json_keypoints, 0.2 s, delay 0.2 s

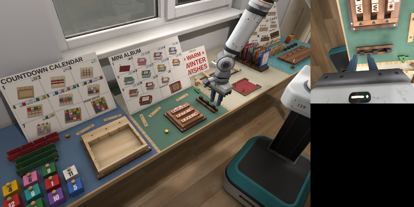R 310 -353 796, 1 -1 -100, -18 -98 0, 30. Base. Camera 1018 -24 1416, -51 -56 -65, -72 69 -3
{"arm": {"points": [309.4, -352.4, 916.2, 314.6, -328.6, 796.1, 305.7, -377.4, 796.3]}, "base": [0.0, 0.0, 0.000]}

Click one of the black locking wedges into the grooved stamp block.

{"arm": {"points": [309.1, -352.6, 897.4, 314.4, -328.9, 777.3, 305.5, -377.8, 777.5]}}
